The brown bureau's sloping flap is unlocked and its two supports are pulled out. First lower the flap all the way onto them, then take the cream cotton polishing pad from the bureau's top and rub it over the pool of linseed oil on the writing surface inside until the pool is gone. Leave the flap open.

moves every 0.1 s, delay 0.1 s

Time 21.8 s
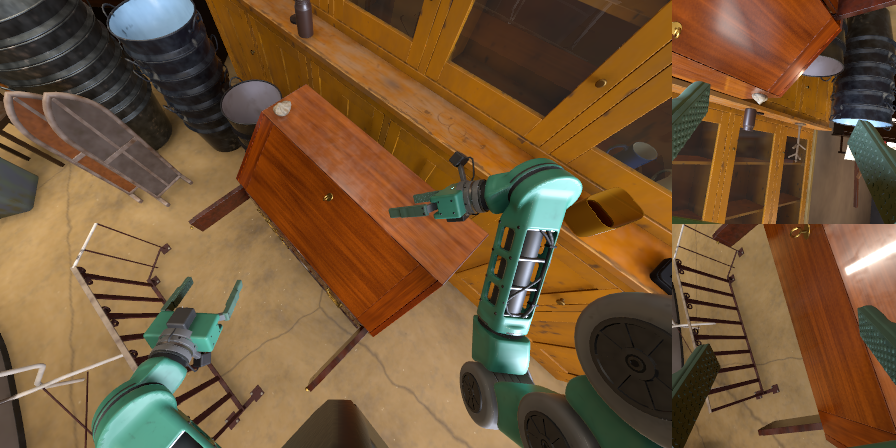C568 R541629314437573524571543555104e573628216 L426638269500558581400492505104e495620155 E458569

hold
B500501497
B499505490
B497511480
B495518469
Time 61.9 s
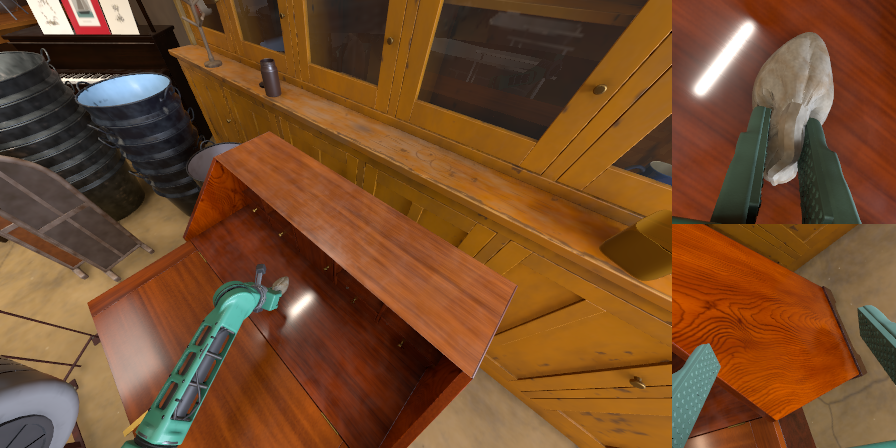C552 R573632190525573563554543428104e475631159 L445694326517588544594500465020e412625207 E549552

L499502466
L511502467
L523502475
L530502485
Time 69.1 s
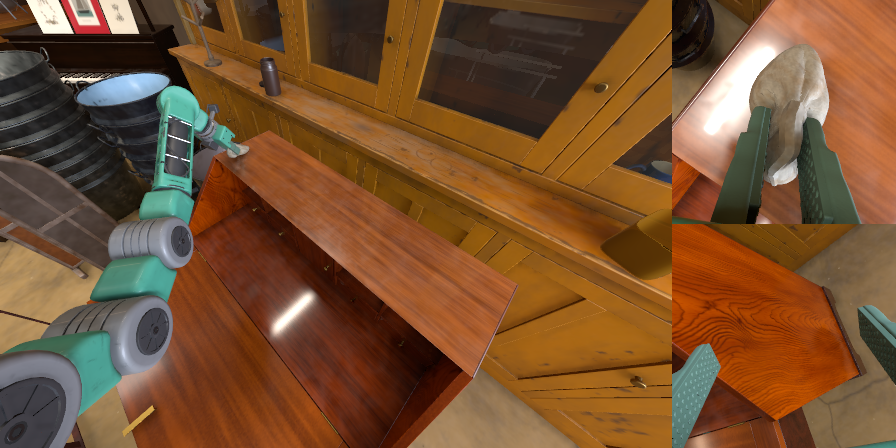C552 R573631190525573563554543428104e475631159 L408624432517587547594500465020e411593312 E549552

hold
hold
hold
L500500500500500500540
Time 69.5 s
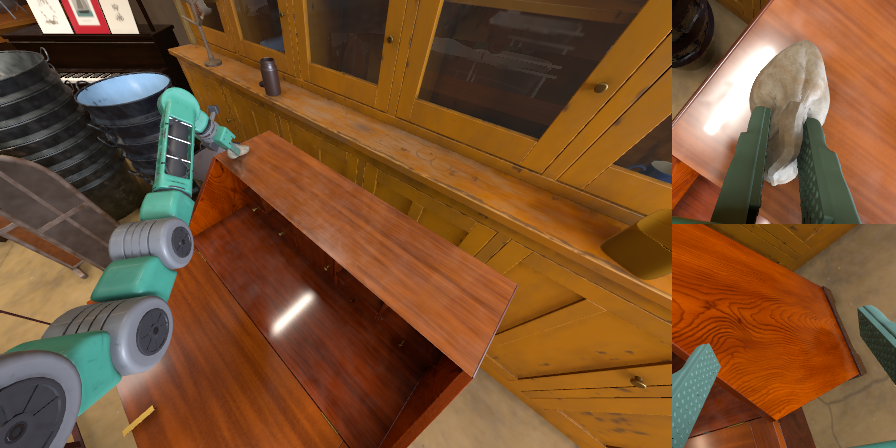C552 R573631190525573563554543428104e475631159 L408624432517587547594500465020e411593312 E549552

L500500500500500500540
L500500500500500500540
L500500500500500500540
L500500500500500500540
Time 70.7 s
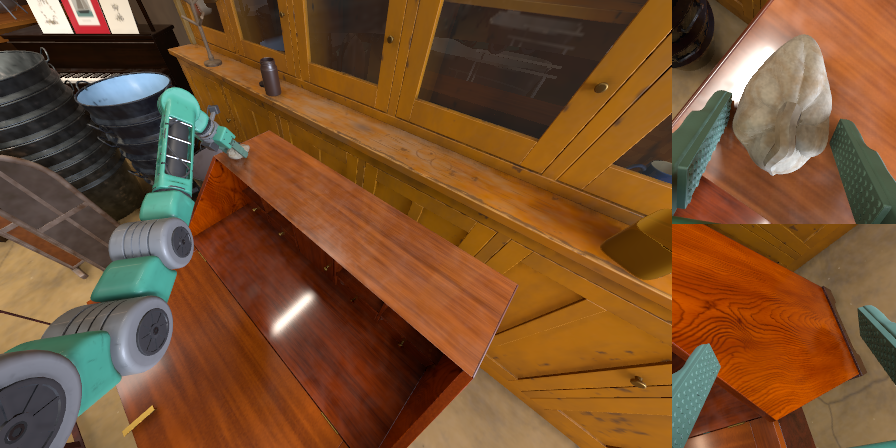C552 R573631190525573563554543428104e475631159 L408624432517587547594500465072e411593312 E549552

L498487495
L496478490
L493472484
L492467477
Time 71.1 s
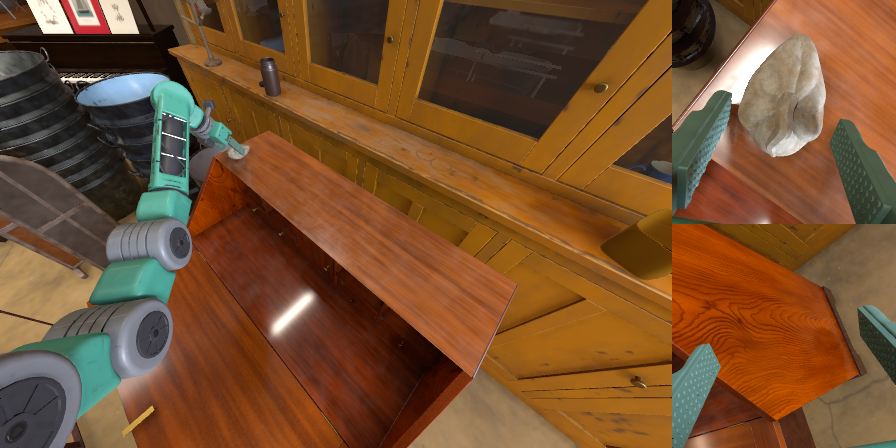C552 R573631190525573563554543428104e475631159 L407616428517587547594500465072e411592310 E549552

L489464471
L487464467
L487467466
L489473469
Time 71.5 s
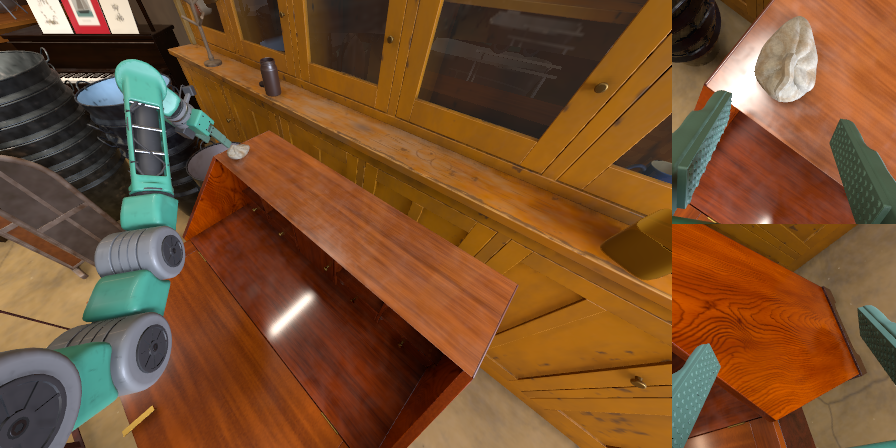C552 R573631190525573563554543428104e475631159 L402602416517586547594500465072e409593305 E549552

L490477473
L492481479
L493485483
L496490489
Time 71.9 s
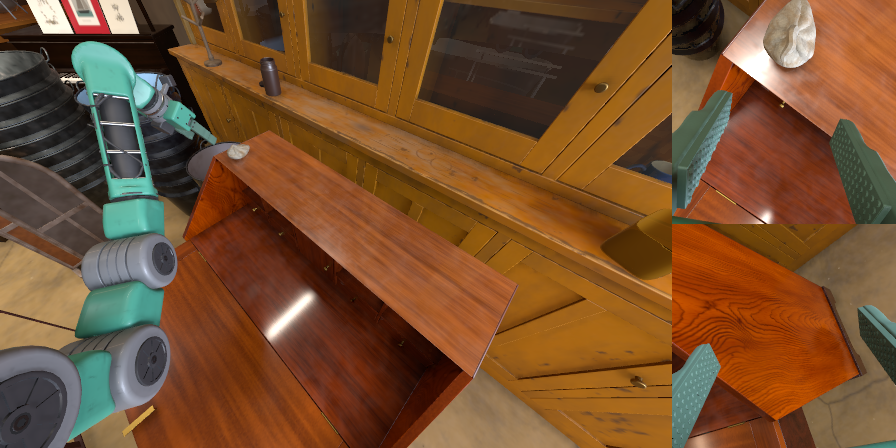C552 R573631190525573563554543428104e475631159 L399594407517586547594500465072e407592301 E549552

L498495494
hold
L500500500
hold
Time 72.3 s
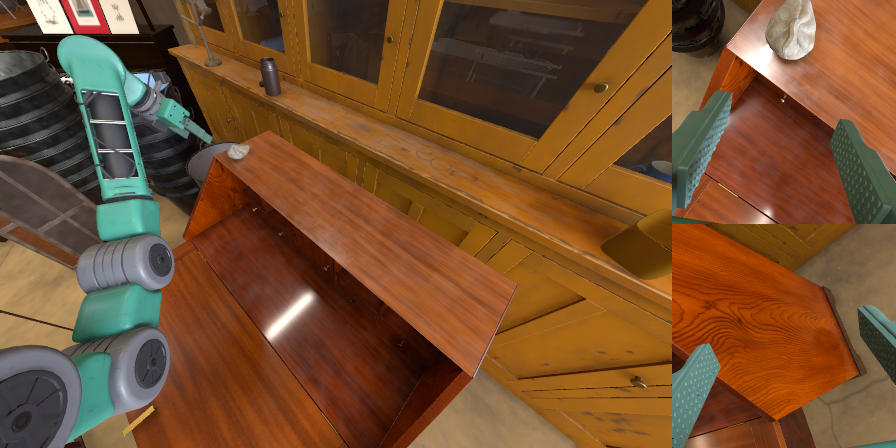C552 R573631190525573563554543428104e475631159 L398593405517587547594500465072e407591300 E549552

hold
hold
hold
hold
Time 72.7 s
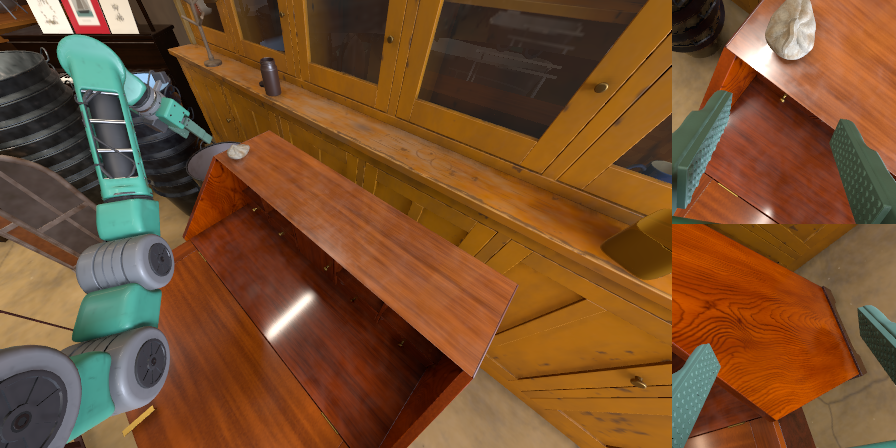C552 R573631190525573563554543428104e475631159 L398593405517587547594500465072e407591300 E549552

hold
hold
hold
hold
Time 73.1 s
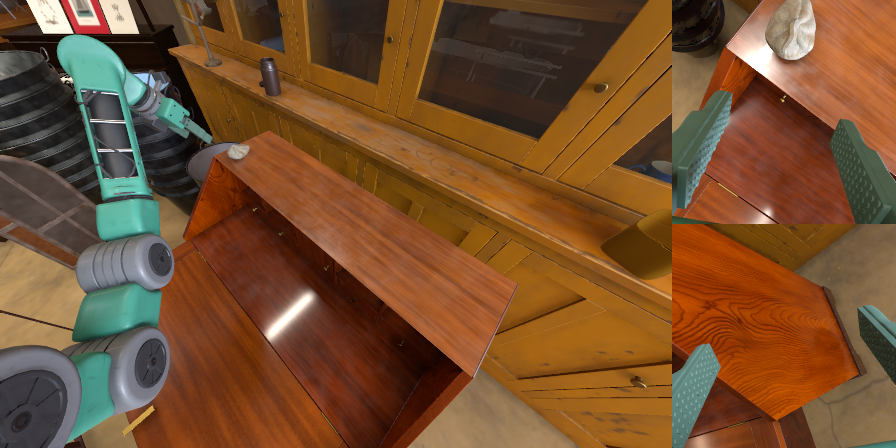C552 R573631190525573563554543428104e475631159 L398593405517587547594500465072e407591300 E549552

hold
hold
hold
hold
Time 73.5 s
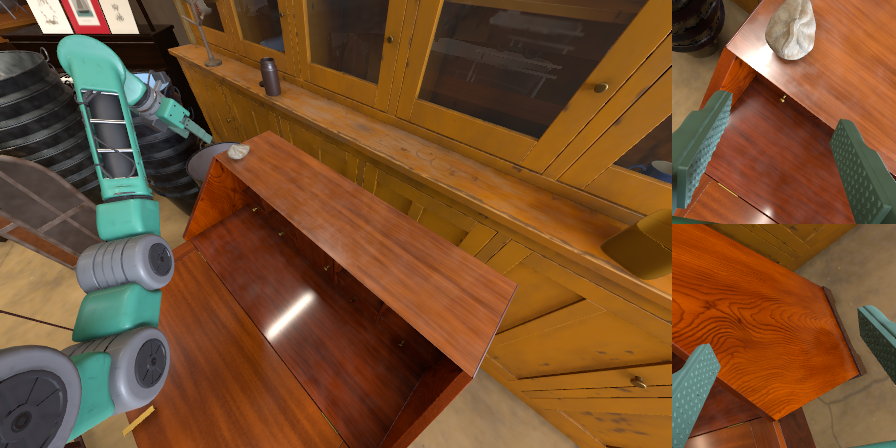C552 R573631190525573563554543428104e475631159 L398593405517587547594500465072e407591300 E549552

done
